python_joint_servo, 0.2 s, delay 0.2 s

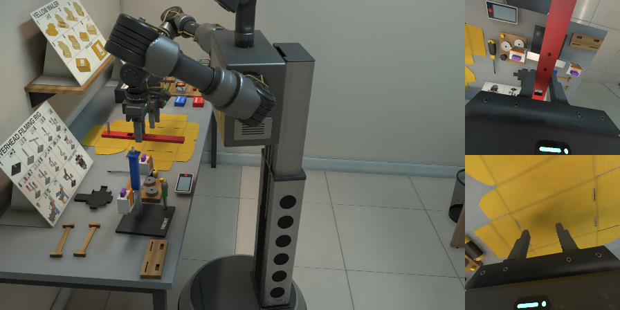R joints 98 69 -125 129 -65 -15 -13, 339 -420 98, 0 0 -100, -36 -93 0, 53. L joints 125 16 -107 130 -64 21 9, 385 110 316, 0 0 -100, 24 97 0, 28. Torso joints 772. Base. Camera 338 1418 1002, -16 -85 -50, -99 16 4
right.servo_j([1.710, 1.202, -2.190, 2.245, -1.142, -0.257, -0.235])
right.gripper.move(0.053)
left.servo_j([2.175, 0.287, -1.864, 2.265, -1.110, 0.371, 0.161])
left.gripper.move(0.028)
torso.move(0.772)
base.move(0.000, 0.000, 0.000)

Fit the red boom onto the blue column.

left.servo_j([2.166, 0.283, -1.861, 2.288, -1.106, 0.354, 0.161])
left.gripper.move(0.000)
